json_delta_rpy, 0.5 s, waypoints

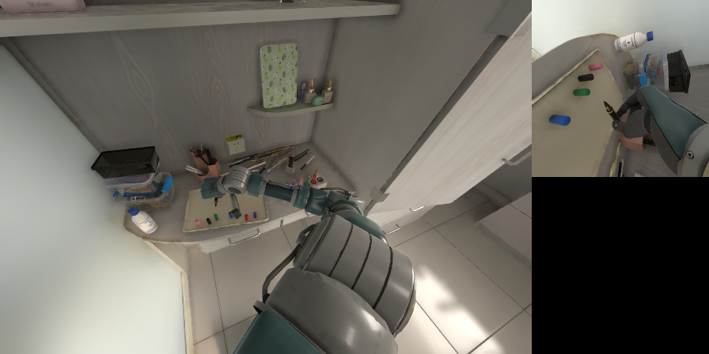R 525 -294 75, 39 -37 -84, 69 72 0, 0, tips 15 37 125, 16 59 126, 6 44 68, -10 40 60, -21 39 54. Base. Head -53 47. Camera 100 -68 657, 41 -54 -74, -80 -60 0

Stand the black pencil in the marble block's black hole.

{"arm": {"position": {"x": -5.0, "y": -5.7, "z": 90.5}, "rotation": {"roll": -0.1, "pitch": 0.3, "yaw": -0.1}, "grip": 0.01, "thumb": {"thumb_x": 1.1, "thumb_y": 7.2, "thumb_z": -2.2}, "index": {"index_x": 1.0, "index_y": -7.3, "index_z": -2.2}, "middle": {"middle_x": 0.0, "middle_y": 0.0, "middle_z": -2.2}, "ring": {"ring_x": -0.1, "ring_y": 0.1, "ring_z": -1.6}, "little": {"little_x": 0.1, "little_y": 1.0, "little_z": -0.6}}}
